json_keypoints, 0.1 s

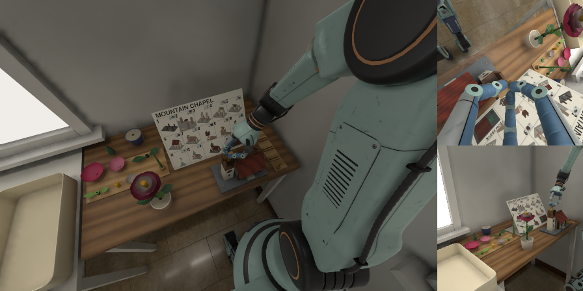R 322 60 232, -5 56 -83, 85 46 26, 7, tips 0 -14 146, 6 3 145, -11 7 146. Base. Camera 38 189 763, 52 -17 -84, -31 -95 0
{"arm": {"points": [328.1, -6.6, 331.7, 311.3, 54.0, 228.7, 333.7, 66.3, 235.7], "thumb": [0.0, -14.0, 145.7], "index": [6.2, 3.4, 145.2], "middle": [-10.9, 6.7, 145.8]}, "base": [0.0, 0.0, 0.000]}

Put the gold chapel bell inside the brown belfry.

{"arm": {"points": [327.3, -6.8, 321.0, 313.9, 54.8, 218.4, 330.8, 64.1, 223.8], "thumb": [0.0, -7.2, 142.4], "index": [3.8, 1.3, 143.5], "middle": [-5.5, -0.2, 141.8]}, "base": [-0.1, 0.2, 0.000]}
